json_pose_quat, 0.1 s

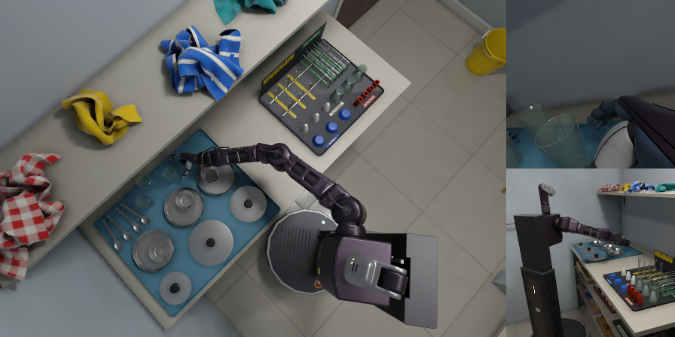R 713 -280 62, 57 65 -50, 76 -65 0, 63, tips 13 1 104, 20 77 105, 5 77 105, -8 34 55, -19 34 49. Base. Camera 362 -63 1290, 3 -21 -98, -99 -14 0
{"arm": {"position": [0.713, -0.280, 0.062], "rotation": [0.207, -0.787, -0.361, -0.456], "gripper": 0.063, "thumb": [0.013, 0.001, 0.104], "index": [0.020, 0.077, 0.105], "middle": [0.005, 0.077, 0.105], "ring": [-0.008, 0.034, 0.055], "little": [-0.019, 0.034, 0.049]}, "base": [0.000, 0.000, 0.000]}

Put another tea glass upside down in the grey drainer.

{"arm": {"position": [0.729, -0.264, 0.044], "rotation": [0.207, -0.787, -0.360, -0.456], "thumb": [0.013, 0.002, 0.104], "ring": [-0.009, 0.034, 0.055], "little": [-0.018, 0.034, 0.048]}}
